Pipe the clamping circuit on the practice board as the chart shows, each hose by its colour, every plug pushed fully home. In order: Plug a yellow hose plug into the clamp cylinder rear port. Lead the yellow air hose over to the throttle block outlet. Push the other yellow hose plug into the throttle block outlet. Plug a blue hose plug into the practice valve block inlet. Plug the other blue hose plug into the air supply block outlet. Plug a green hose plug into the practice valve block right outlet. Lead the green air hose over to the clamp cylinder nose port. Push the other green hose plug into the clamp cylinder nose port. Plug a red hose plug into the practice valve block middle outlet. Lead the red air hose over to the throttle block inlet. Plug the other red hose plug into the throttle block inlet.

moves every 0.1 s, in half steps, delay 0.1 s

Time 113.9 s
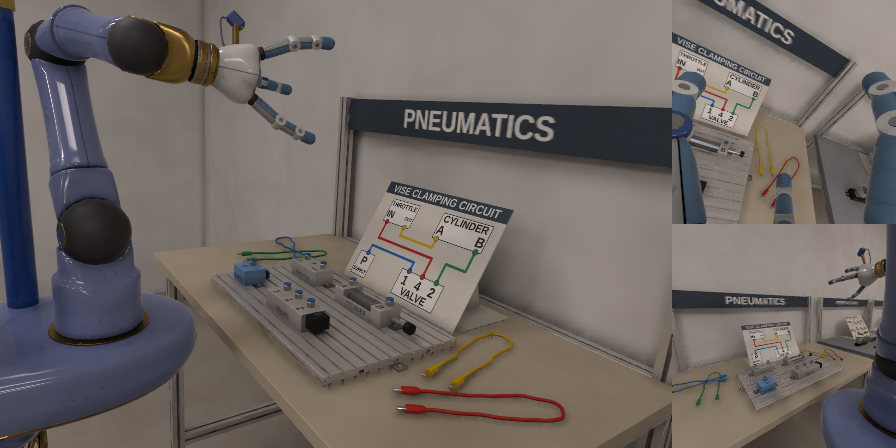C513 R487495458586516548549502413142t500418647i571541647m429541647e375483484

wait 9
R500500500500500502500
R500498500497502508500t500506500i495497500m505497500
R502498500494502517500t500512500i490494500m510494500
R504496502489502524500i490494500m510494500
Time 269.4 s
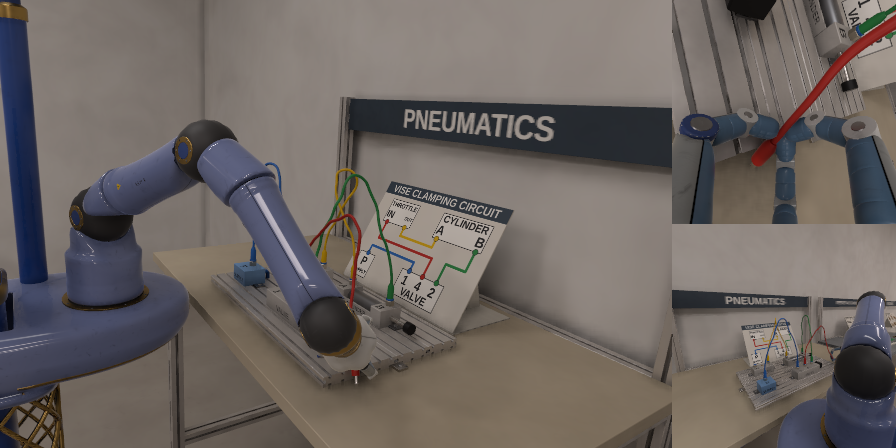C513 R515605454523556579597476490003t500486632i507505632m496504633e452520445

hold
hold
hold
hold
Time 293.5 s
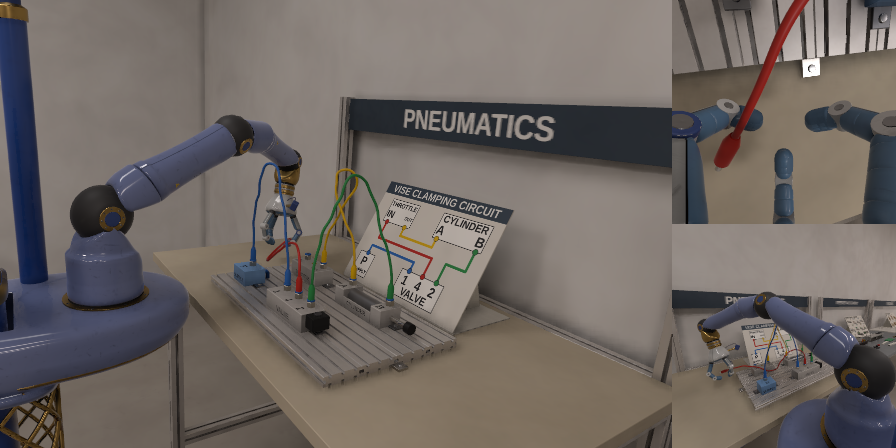C513 R462600600491595470400492504044t500470634i526515633m474515633e441520545

R498510500500490470500
R496512502498488466500t500496503
R496512502500488464500t500497502
R494512503500488464500t500499501
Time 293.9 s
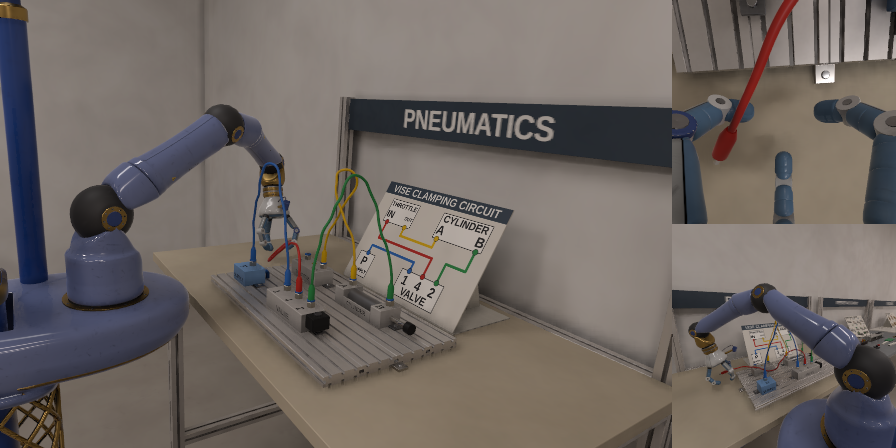C513 R462603600514594470401514498060t500462640i533519639m467519640e435515545

R494510503500490466500t500501499
R496510502500490470500t500501499
R496510500499492476500
R498506500500494482500
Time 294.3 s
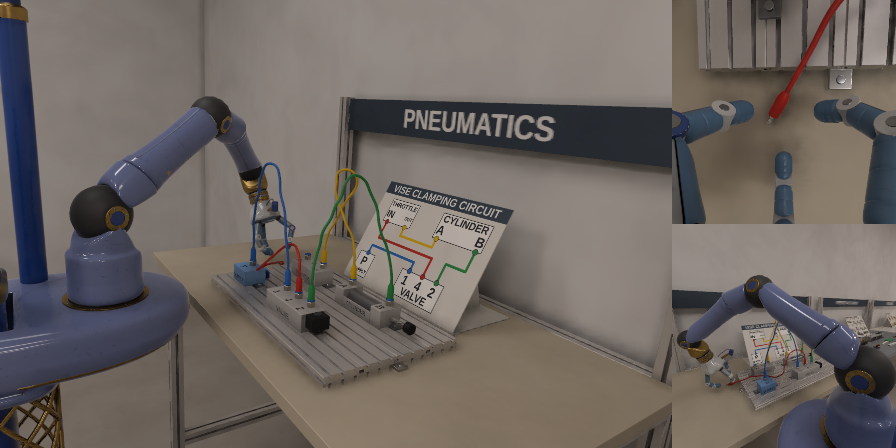C513 R462605601537588472407536490060t500462640i533519639m467519640e428511548

hold
hold
hold
hold
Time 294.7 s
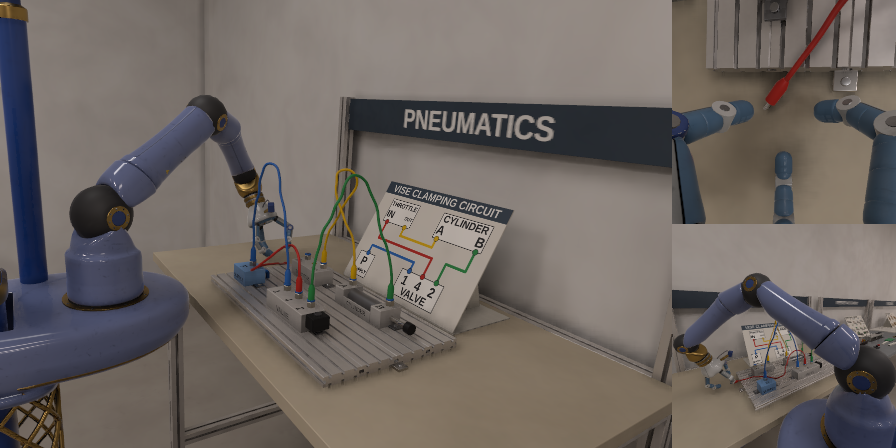C513 R462606601543586472410542489060t500462640i533519639m467519640e425510549

hold
hold
hold
hold
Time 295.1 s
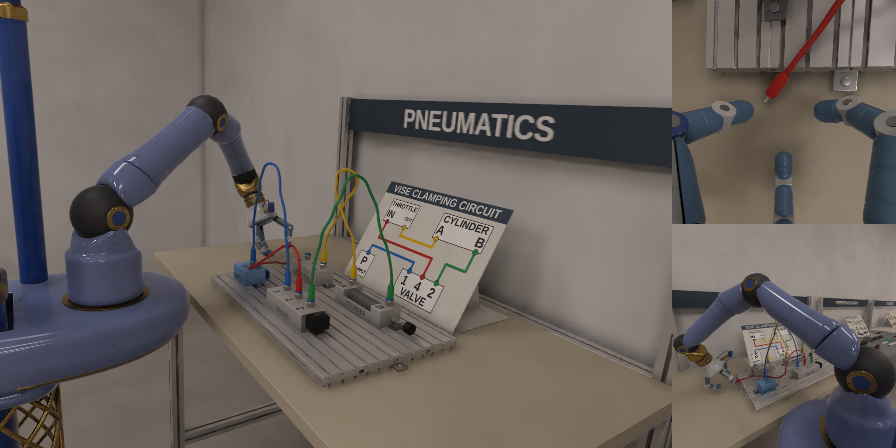C513 R462606601543586472410541489060t500462640i533519639m467519640e425510549

hold
R500488500t500501498i498499497m502499497
R500474500t500506494i493496493m507496493
R500462498504504502500t500512493i490494494m510494493
R502460498513508505500i490494496m510495495
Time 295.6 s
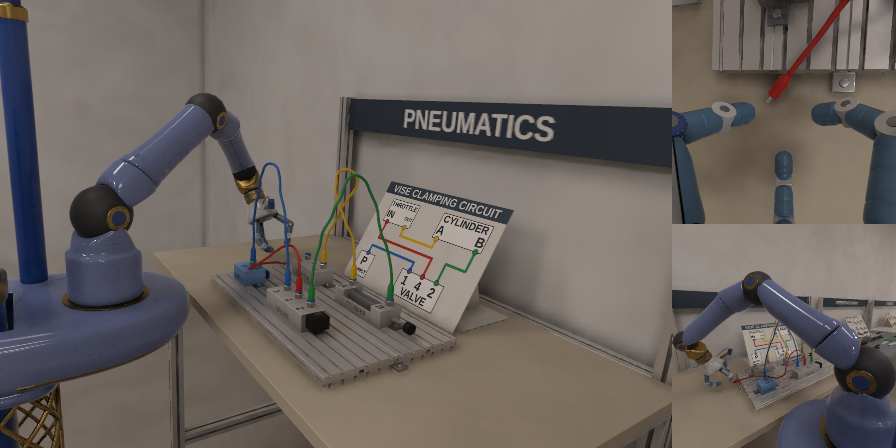C513 R462602601543586472410541489051t500466636i529516635m471516636e425509548

R504468498523512509500i492496499m508496498
R506480497534512514500
R505488495543514519500t500502500m503498500
R507490493549516522500t500503500i499499500
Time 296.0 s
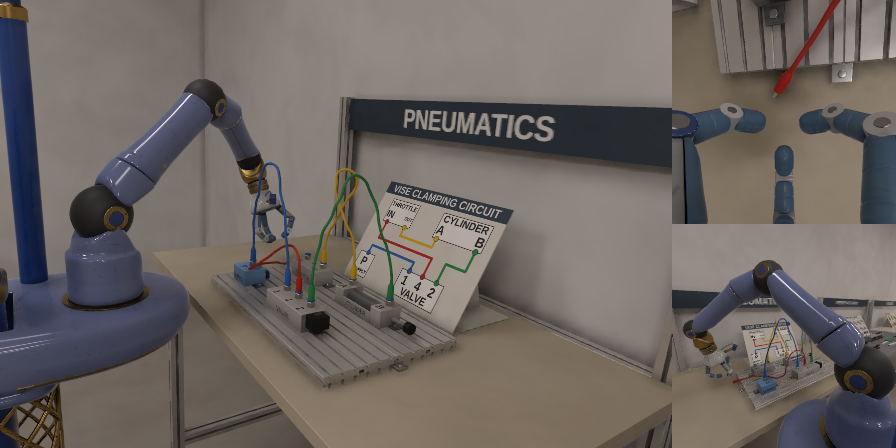C513 R462597601535593486407535504032t500474632i520512633m480512632e426502541

R509492493553520524500t500494502i498499499m501499500
R511494495555526524500t500503500i500499500
R513496494547538523500
R515498494535548520500
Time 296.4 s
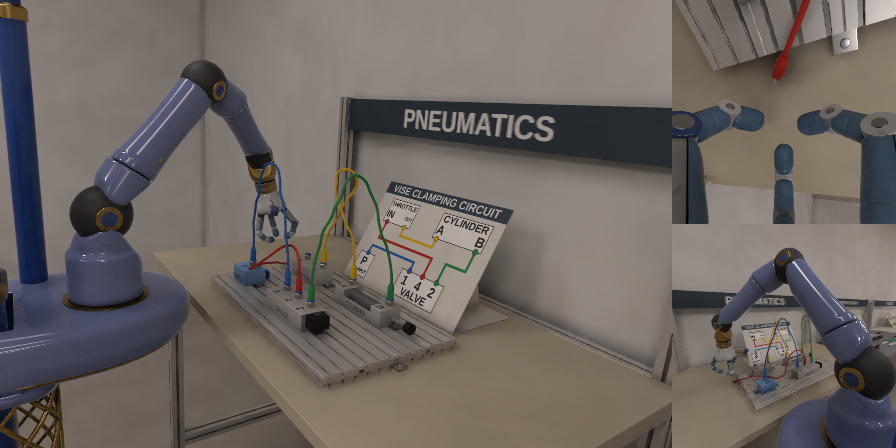C513 R464596600521596518406515529030t500474633i519511632m481511632e430493526

R516500496522556517500
R516502498512560517500
R514504500493558511500i500501500
R510506503474552503500
